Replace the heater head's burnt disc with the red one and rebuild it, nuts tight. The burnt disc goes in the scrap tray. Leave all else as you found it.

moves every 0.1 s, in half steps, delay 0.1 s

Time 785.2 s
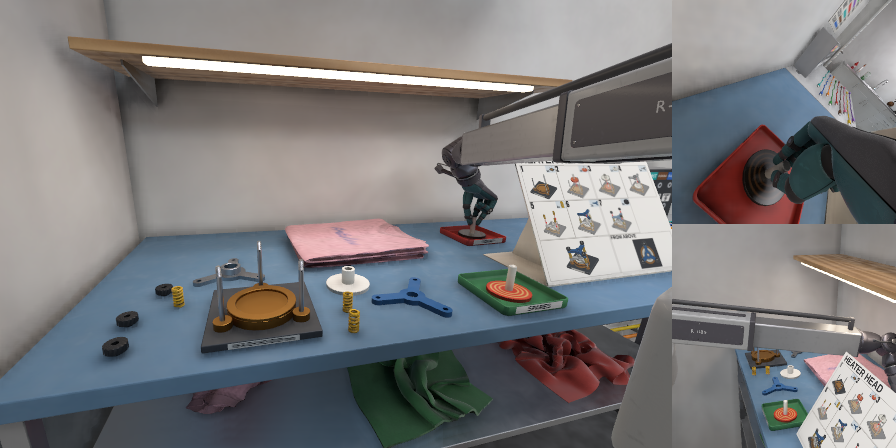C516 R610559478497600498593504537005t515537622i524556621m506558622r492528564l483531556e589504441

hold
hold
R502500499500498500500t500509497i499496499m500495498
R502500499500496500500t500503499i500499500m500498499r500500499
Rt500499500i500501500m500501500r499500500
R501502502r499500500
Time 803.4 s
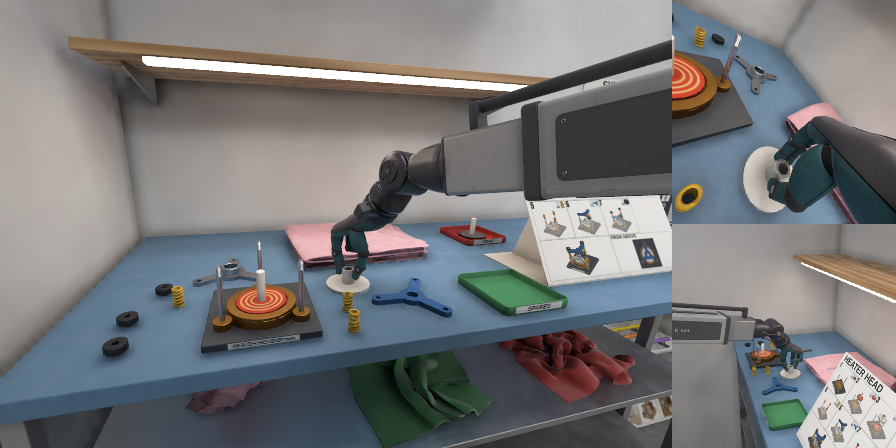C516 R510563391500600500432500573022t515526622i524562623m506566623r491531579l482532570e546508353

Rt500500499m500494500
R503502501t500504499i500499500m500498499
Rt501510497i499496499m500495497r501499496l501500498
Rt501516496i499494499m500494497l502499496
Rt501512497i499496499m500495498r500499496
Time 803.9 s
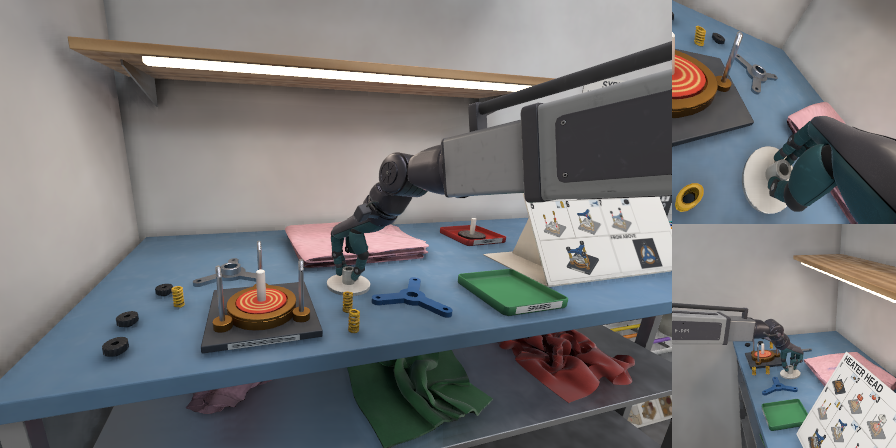C516 R510564391500600500432500573019t515528622i523561622m506563623r491531578l482532570e546508353

Rt500511497r500499496l501499496
Ri500495499m500494498r500499496l501499496
R501498502t500511496m500494497r500499496l501499496
R501488502t500512496r500499496l501500496
R501472502i499496499m499493497r500499496l501500497
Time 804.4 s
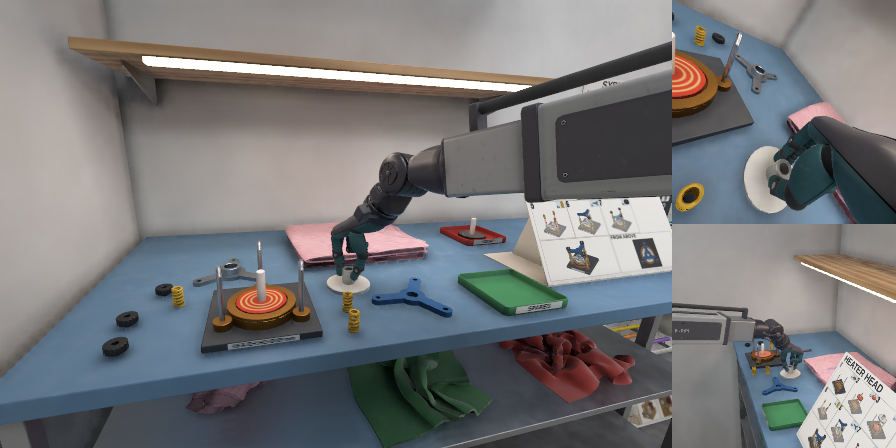C516 R510564390500600500432500573017t515529622i524560622m507563623r492530572l484530563e546508353

R503450501t501512496r500499496l500500497
R503430501r500499496l500500498
R500414500t501514496i499495499m500492497r500500496l500500498
R495406498i499494499r500500496l500501499
R481408484
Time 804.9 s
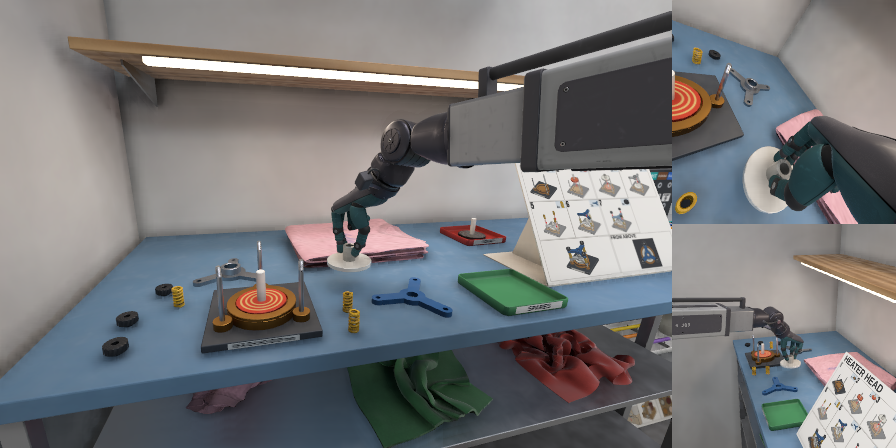C516 R510549390500600500432500573017t515529622i524560622m506563623r492528567l483530558e546496352

R464418469t501515495r500500497
R446444454
R433468444498498501500
R427486438498496501500
R425494439501496502500
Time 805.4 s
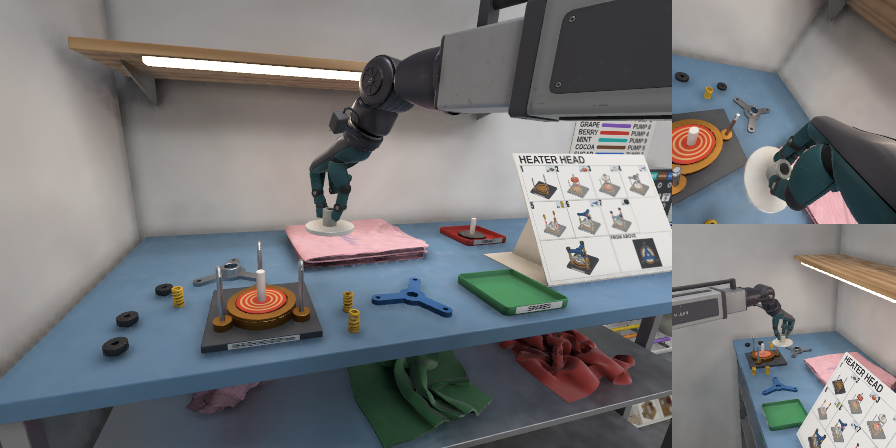C516 R498531380500600500432501573017t515529622i524560622m506563623r492528565l483531557e536481344

R427498438
R429500439498498501500
R439502448498498501500
R453504461
R468520474501498502500
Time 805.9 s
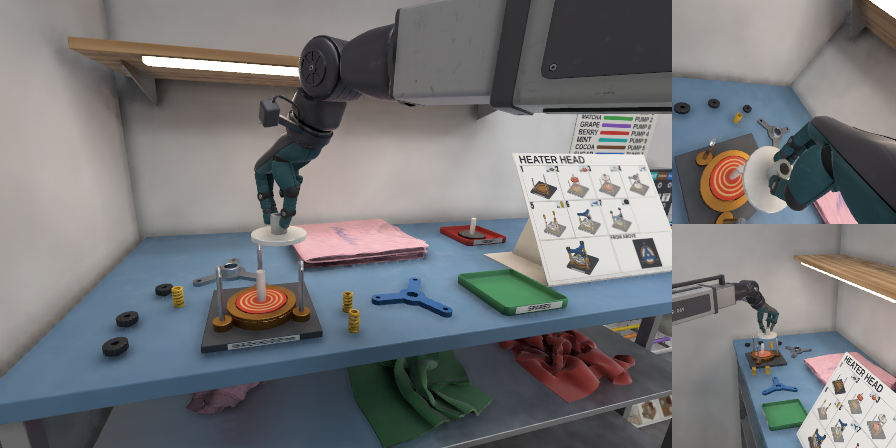C516 R479531364500600500430500571017t515529622i524560622m506563623r492528565l483531557e521481331

R482536486
R493540494498498501500
R500536500
R503520503
R503508501
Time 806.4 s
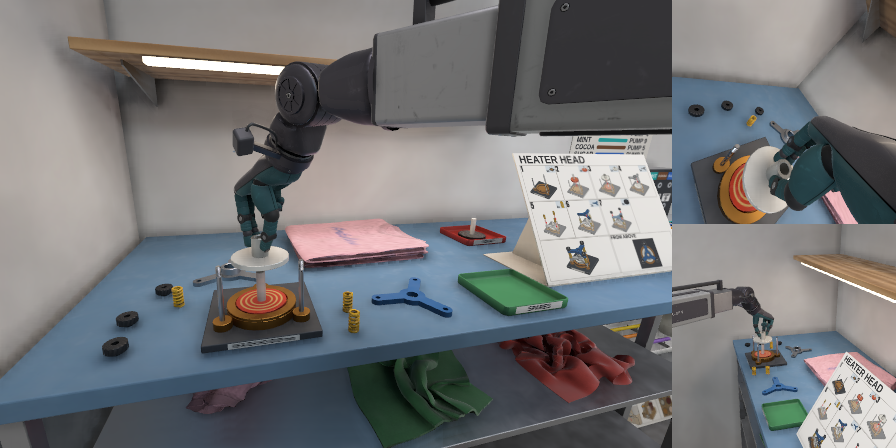C516 R474539359500600500429500570017t515529622i524560622m506563623r492528565l483531557e517487328

hold
hold
R501498504
hold
hold
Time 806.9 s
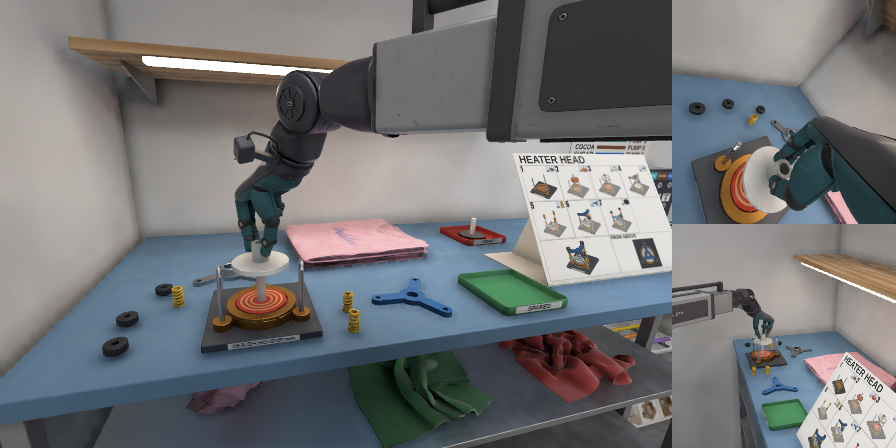C516 R474540359500600500429500570017t515529622i524560622m506563623r492528565l483531557e517488328

hold
R501502502
R501506502
R501510502
R501510502t502515495
R501510502
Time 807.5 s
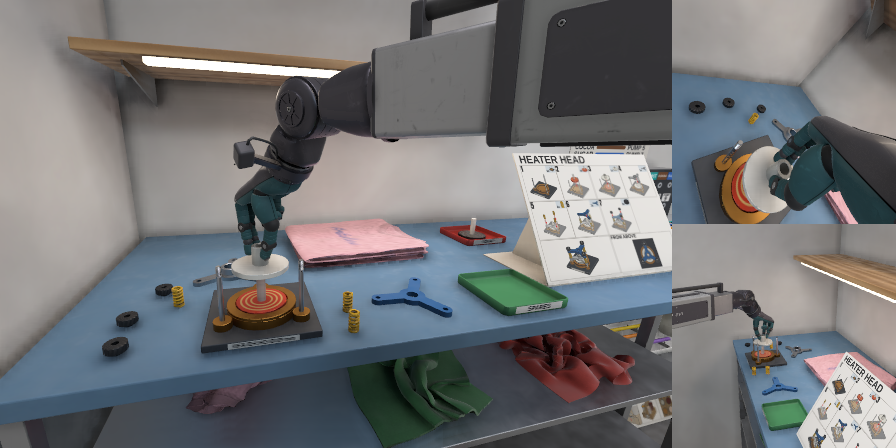C516 R474542359500600500429500570017t515529622i524560622m506563623r492528565l483531557e517490328

R503510501
R503508501
hold
hold
hold
R501506504
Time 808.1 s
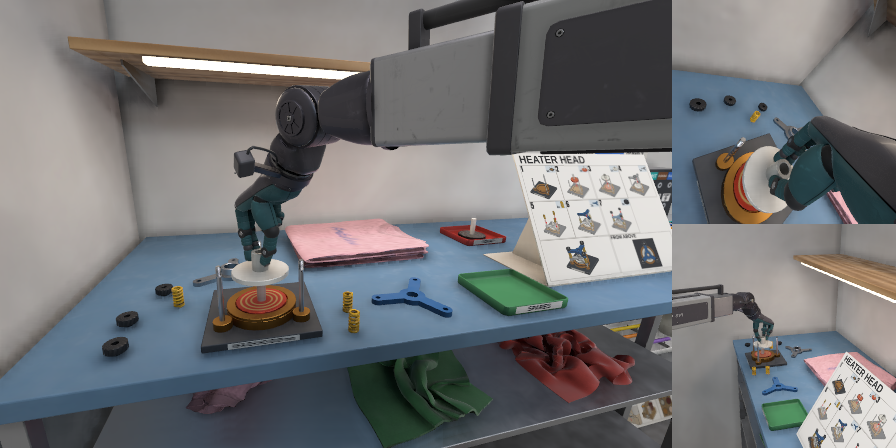C516 R474544359500600500429500570017t515529622i524560622m506563623r492528565l483531557e517491328

R501514504
R503522501
R503528501501500502500
R501532502
R501532504
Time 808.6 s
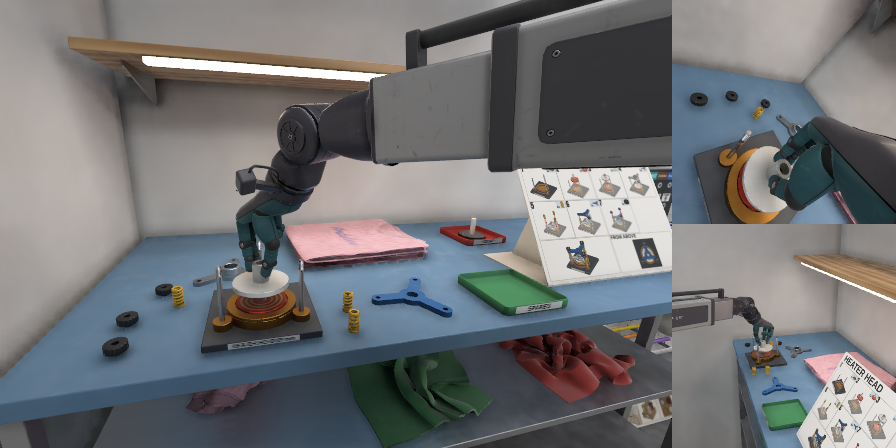C516 R474550359499600500429500570017t515529622i524560622m506563623r492528565l483531557e517495328

R501526504
R503520501
R503510501
hold
hold
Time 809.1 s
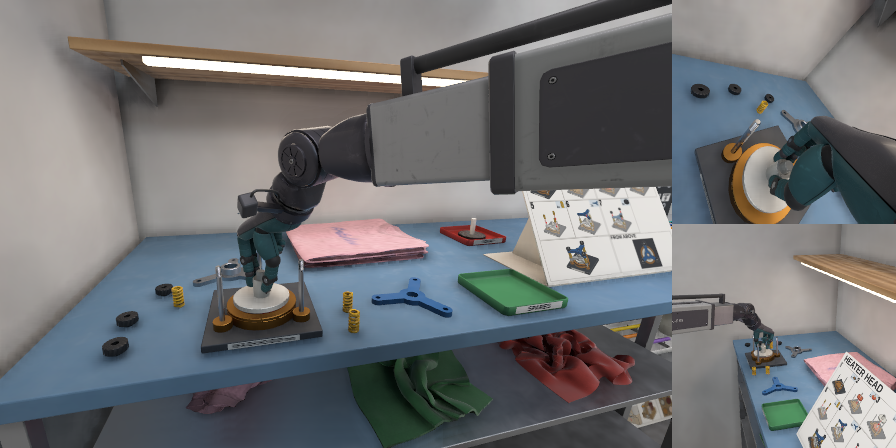C516 R474555359499600500429499570017t516529622i524560622m506563623r492528565l483531557e517501328

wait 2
R501500502498498501500t501507498i499497499m500496498r500500499
R501500502498496501500t500501500i500501500m500501500r500500499l500500499
Rt500499500r499500500l500500499
Rm500501500r499500500l500500501
Rt500499500i500501500m500501500r500500501l500500501
R501498504m500501500r501500500
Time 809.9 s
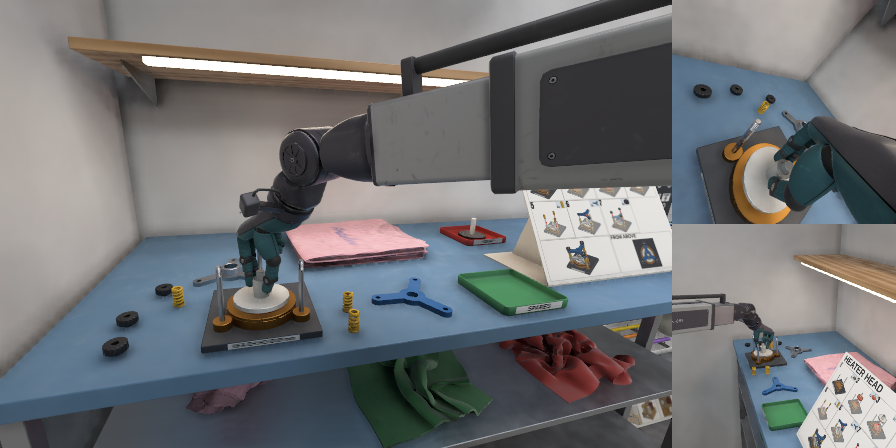C516 R474555359499600499428500569020t515528622i524561623m506564623r492528565l483531556e517501329

R501484504t500495500i500505501m500504500l500500501
R503468501t500491499i500511500m500508500r500500503l500500506
R503446501500502500500t500490500i500513500m500510500r499503507l500500509
R501432502t500490500i500513500m500511500r499502509l500501510
R498430507500502500500t500490500i500511499m500511500r499501505l500501505
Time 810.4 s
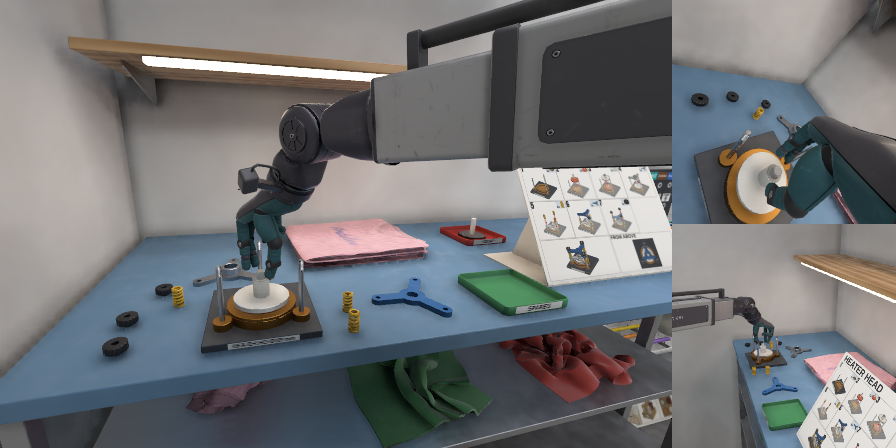C516 R474546359499600499428500570041t515518622i524574624m507574623r492530571l482531563e517495329

R496440512500502500500i500508499m500509500r500500504l500501502
R486462529t500497500i500505499m500505500r500501503l500501502
R475482546500502500500
R463492564r500501502l500500504
R453498578500502500500l500500503
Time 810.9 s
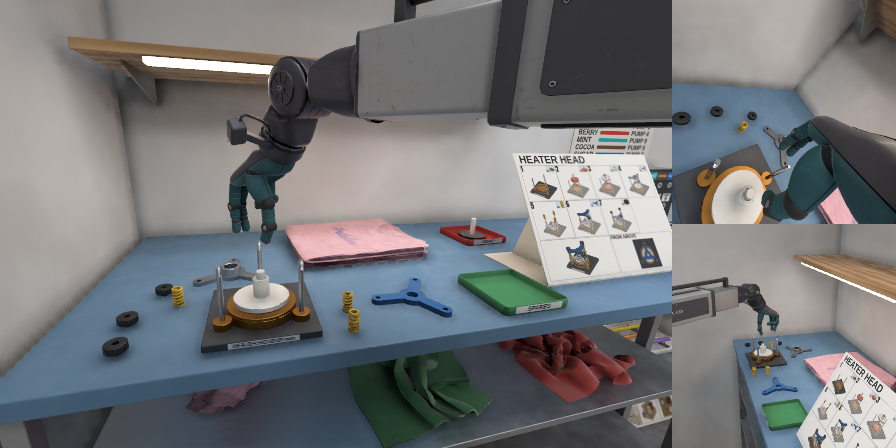C516 R469535367499600499430500571058t515511622i524584623m507584623r492531577l482532568e513485333

R449500589
R446500592500502500500
R446508592502504499500
R449520589
R456546575501502502500
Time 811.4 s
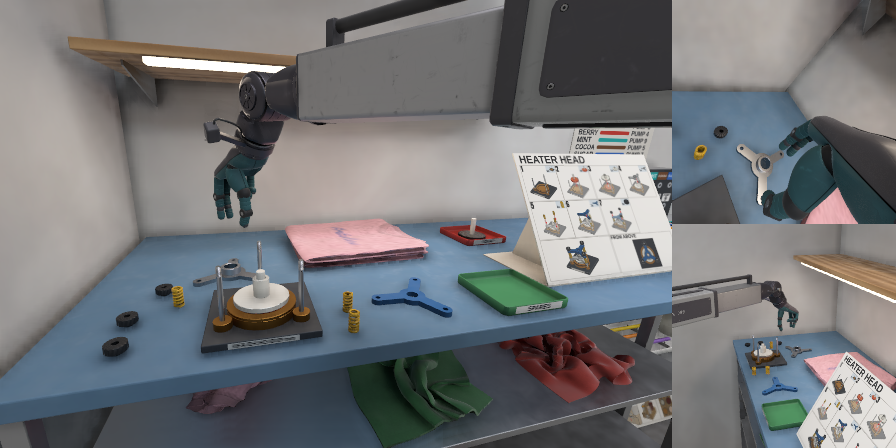C516 R454537390501600499431501572058t515511622i524584623m507584623r492531578l482532570e497485355

R467572558
R481586533
R492584514
R501568504
R504548500
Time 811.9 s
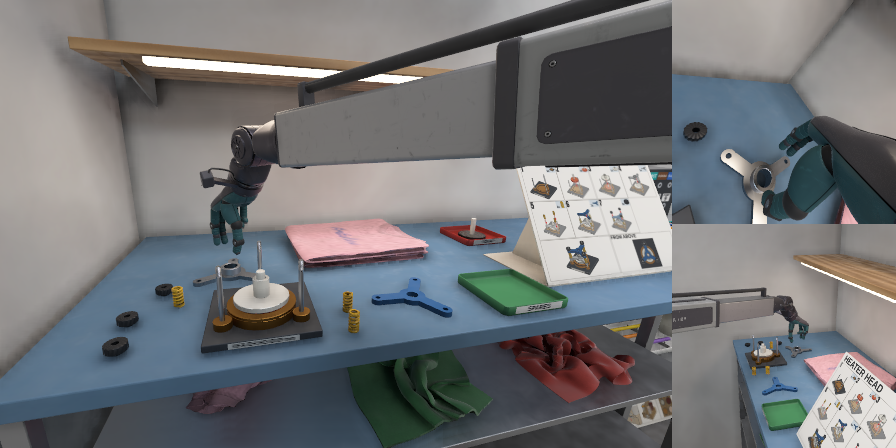C516 R448556401500600499431501573058t515511622i524584623m507584623r492531578l482532570e488500367

R502526499
R502510499
hold
hold
R501500502
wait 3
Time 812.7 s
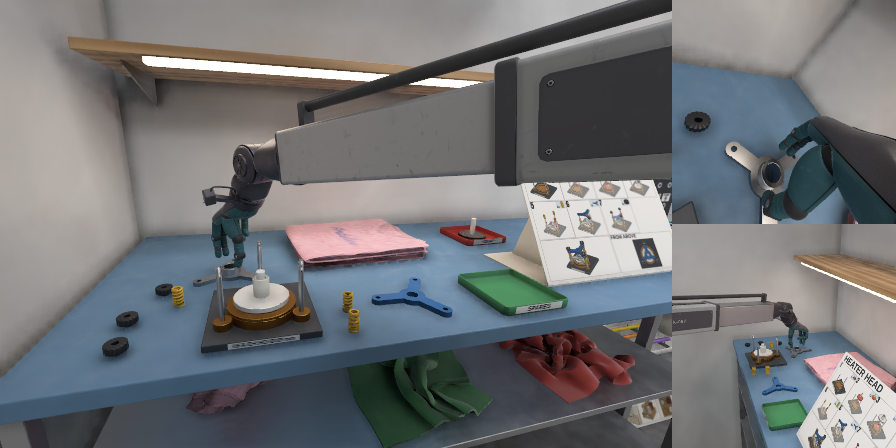C516 R448561400500600499431500573058t515511622i524584623m507584623r492531578l482532570e489507367

R501504502t500504500i500496500m500496500
R500512500t500505500i500494500m500495500
R500518500m500495500
R500518500500498500500i500495500m500495500
R503516501i500495500m500495500
R503512501t499502500i500495500m500495500
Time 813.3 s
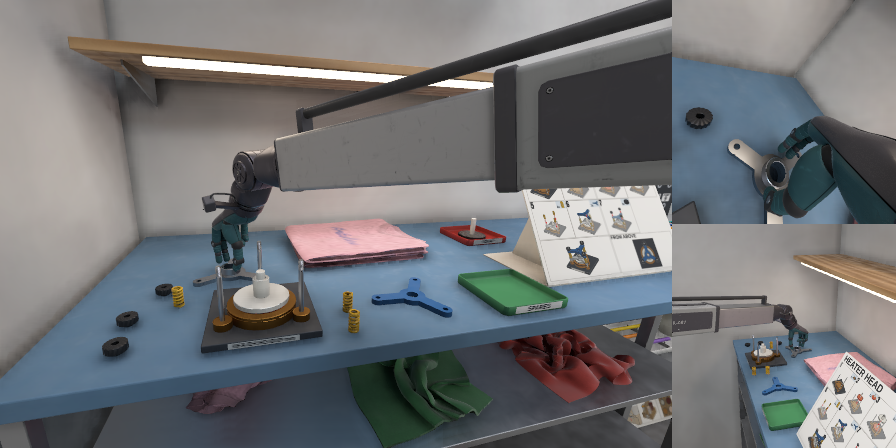C516 R448565400500600500431500572048t516515622i524578623m507578623r492531578l482532570e488510367

R501506502t499503500i500495500m500495500
R501502502t500503500i500495500m500495500
Rt500503500i500495500m500495500
Rt500505500i500495500m500495500
Rt500505500i500495500m500500499
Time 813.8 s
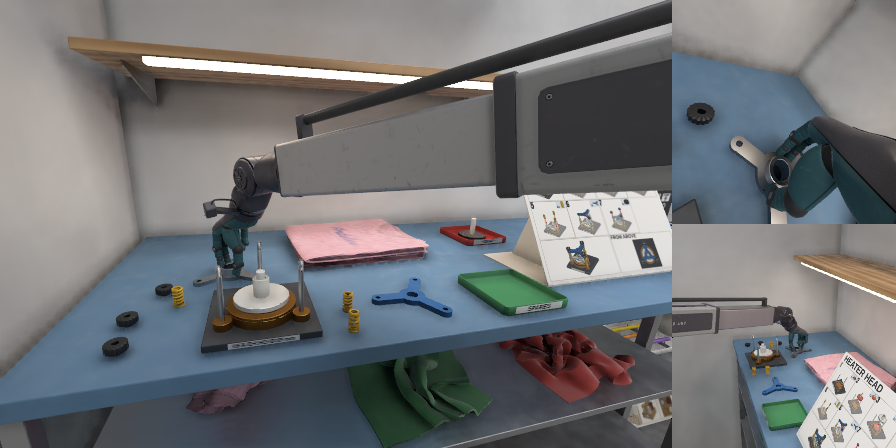C516 R448567400500600500431500572037t515519622i524570623m507571623r492531578l482532570e488511367

Rt500504499i500498500m500498499
Rt501511497i499496499m500494498r500499497l501500498
Rt501514497i499494499m499492498r500499496l501499496
Rr500499496l502499496
R503486501t501514497i499493499m500492498r500499496l502499496
R503468501m500492498r500499496l501500496
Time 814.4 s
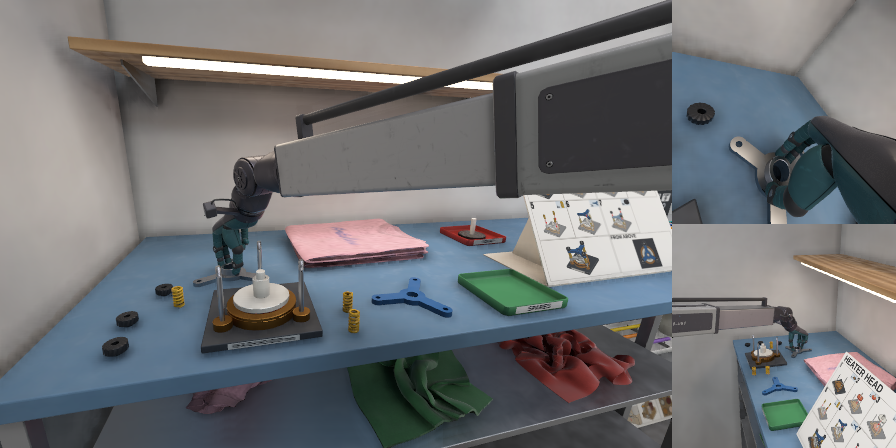C516 R448567400500600500431500572033t515521622i524568623m506569623r492531575l483531567e488511367

R501446502r500499496l501499496
R502426499r500499496l501499496
R504408499t501516496i499492498m500491497r500499496l501500496
R506400493t501518495i499491498m500490497r500499496l500500497
R515404479t501520495i499490498r500499496
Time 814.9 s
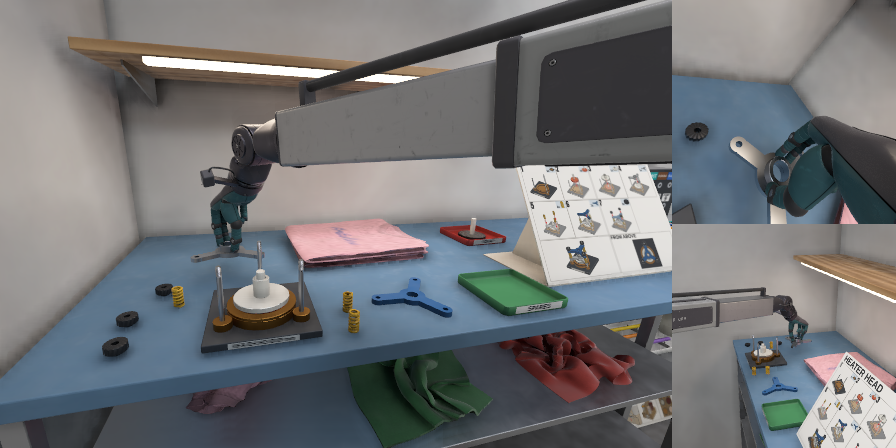C516 R448551400500600500431500572033t515521622i524568623m506569623r492529570l484530560e489498367

R529416459i499491498r500500496l500500498
R543440438500498500500
R550464425t502519495m499489496r500500497l500501499
R555484416
R557494414
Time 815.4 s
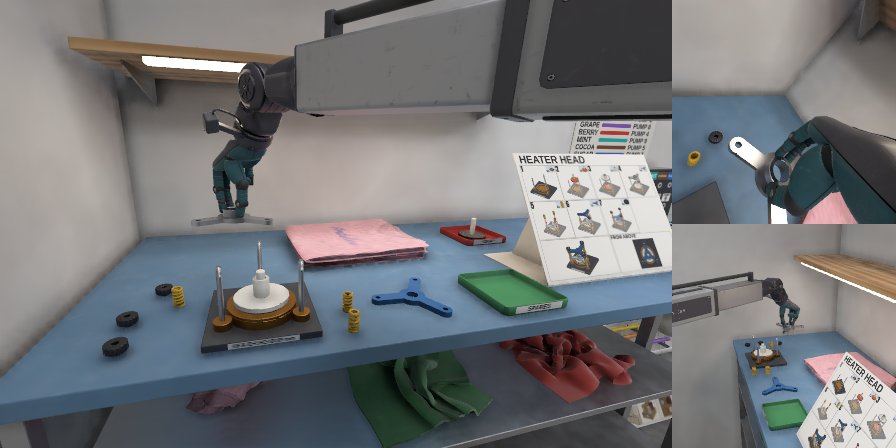C516 R456532387500600500430500572032t515521622i524567623m507569623r492528565l483531557e498482354

R557498416500498500500r500501498
R554500419
R548502430497498499500
R538504444
R527514464
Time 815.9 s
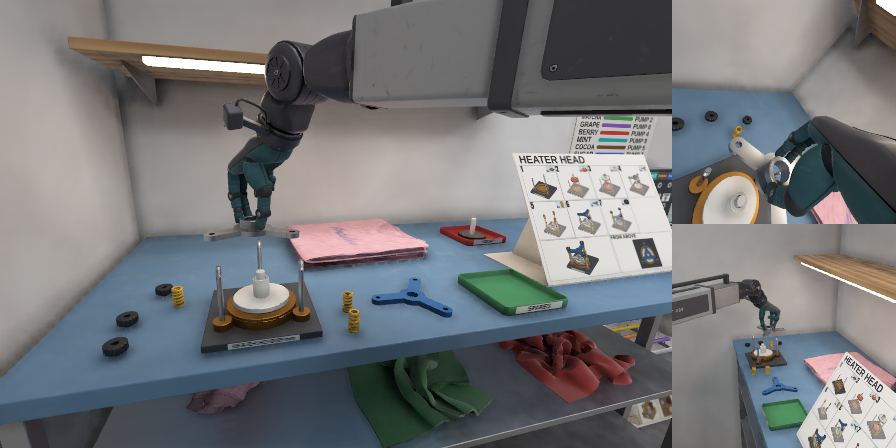C516 R470531365499600501429499571032t515521622i524567623m506569623r492529564l483531556e513481333

R514522482
R506518493
hold
hold
R501500504
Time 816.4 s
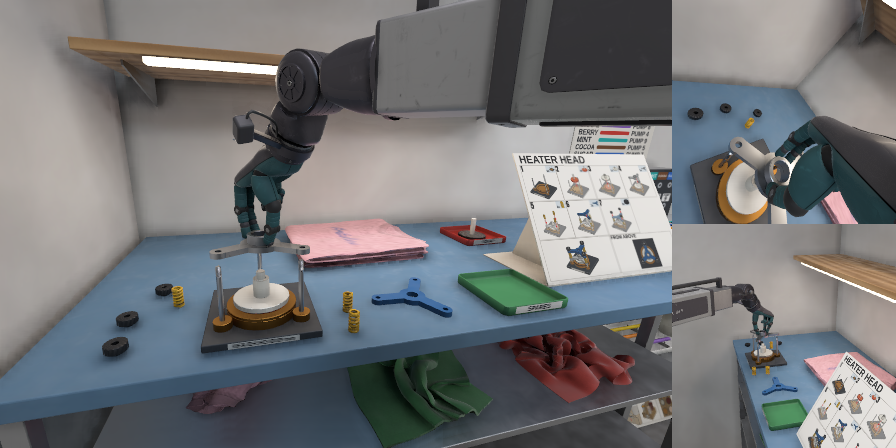C516 R474535359500600500429500571032t515521622i524567623m506569623r492529564l483531556e517484328

hold
hold
hold
R501502502502500499500
R498506501503502497500
R499508503
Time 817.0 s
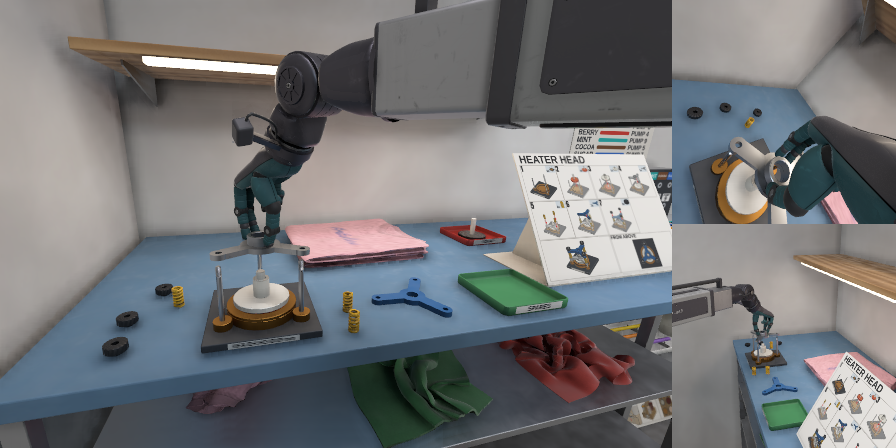C516 R474536359500600501429500571032t515521622i524567623m506569623r492529564l483531556e517485328

R499508503
R501512502
R503516501
R503512501
hold
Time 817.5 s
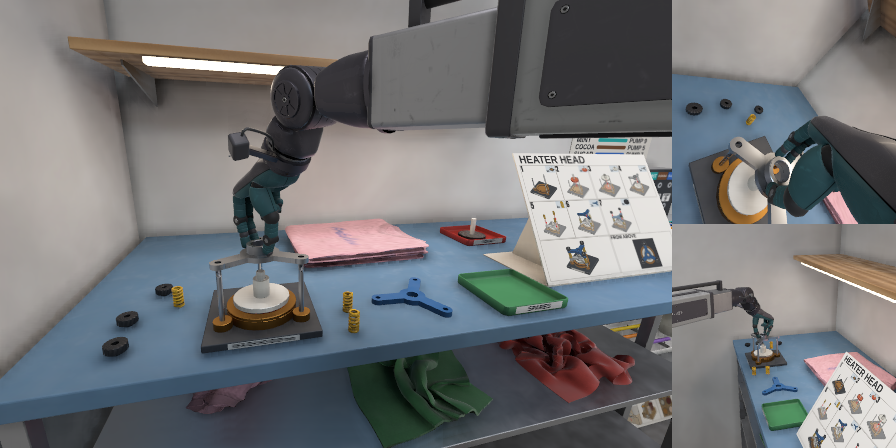C516 R474539359501600501430500571032t515521622i524567623m506569623r492529564l483531556e516487327

hold
hold
R501506502
R501514502
R501522504
R501526504
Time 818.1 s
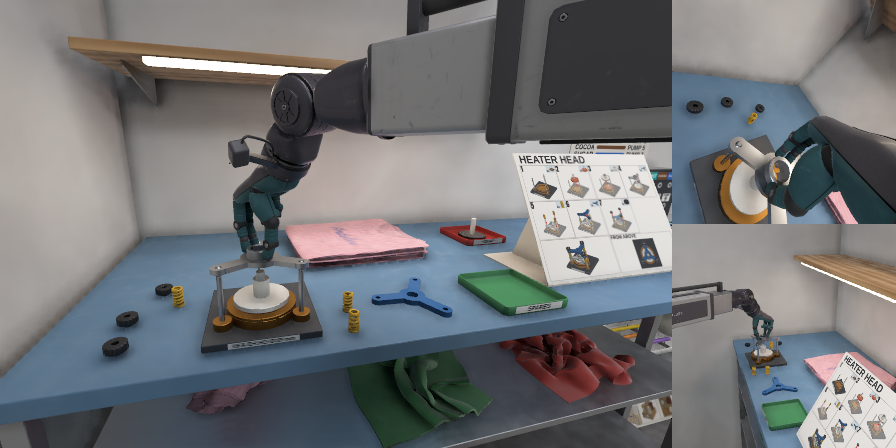C516 R473541359501600501430500571032t515521622i524567623m506569623r492529564l483531556e515489327

R501528502
R501526502
R501520502
R501514504
hold
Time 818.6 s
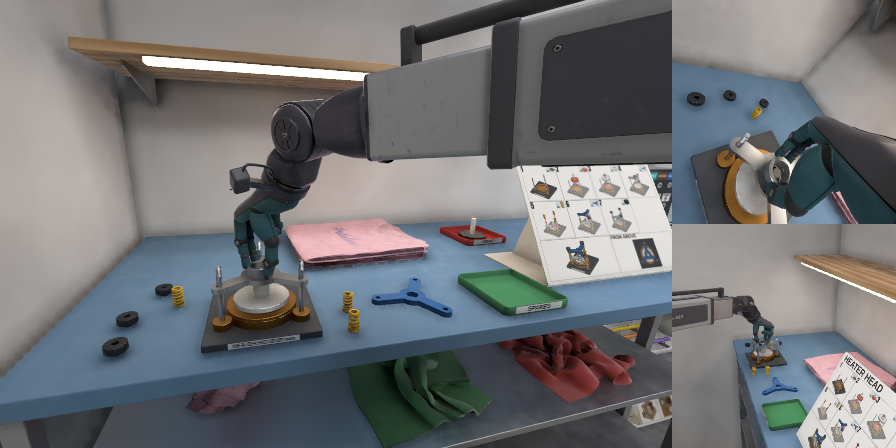C516 R473548360501600501430500571032t515521622i524567623m506569623r492529564l483531556e515495328

R501500502
hold
hold
R503506501
R503514501
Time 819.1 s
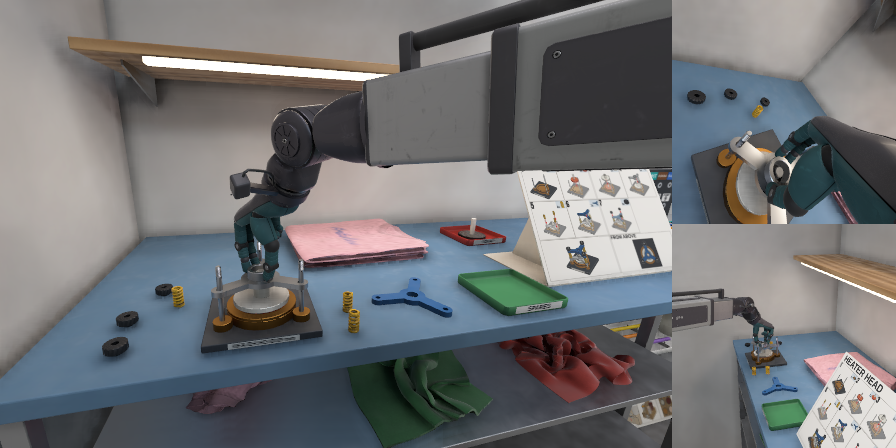C516 R473549360501600501430500571032t515521622i524567623m506569623r492529564l483531556e515496328

R503520501
R501522502
R501520502
R501512504
R503506503i498491498m500490497
